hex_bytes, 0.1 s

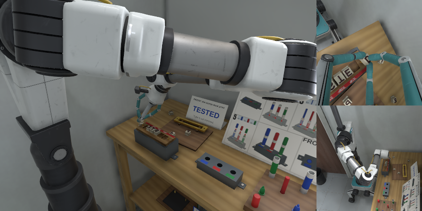R -102 449 744, -48 81 33, 28 -22 94, 11, tips 0 -16 199, 4 2 196, -13 9 200. Camera 568, -2 47 88, 100 5 0

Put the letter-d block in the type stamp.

7C87F37F87D47EC84AFFF800800800800800800800800800
